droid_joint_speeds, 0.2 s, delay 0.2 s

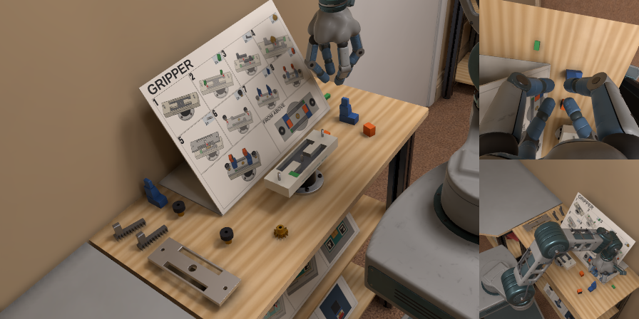R joints 69 -63 25 101 0 55 -157, 512 -196 120, -1 1 -100, -88 48 1, 27, tips 0 -23 157, 23 0 157, 0 23 158, -23 0 157. Torso joints 587. Base. Camera -123 581 722, 62 -46 -64, -68 -72 -14

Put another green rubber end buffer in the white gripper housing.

[-0.20, 0.57, 0.48, -0.57, -0.40, 0.21, 0.30, 0.83, 0.000, 0.000, 0.000, 0.000, 0.000, 0.000, 0.000, 0.000, 0.000, 0.000, 0.000, 0.000, 0.000, 0.000, 0.000, 0.00]
